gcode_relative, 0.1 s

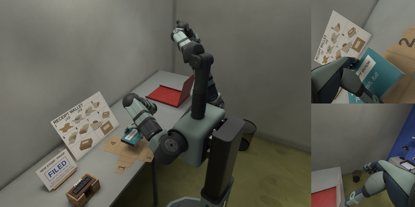R 391 -451 607, 49 -36 -79, -62 -79 -2, 81, tips 13 -10 103, 18 89 104, 3 90 105, -11 90 102. L 483 33 99, -3 15 -99, -98 -19 0, 81, tips 14 22 98, 18 -93 101, 4 -92 104, -10 -92 101. Base. Camera -332 739 1061, 55 -63 -56, -77 -64 -3

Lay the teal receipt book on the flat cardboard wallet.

T1 G91 G1 X0.5 Y0.1 Z-0.1
T2 G91 G1 X0.4 Y0.2 Z-0.2
M100 (base) 2.9 -19.0 2.4
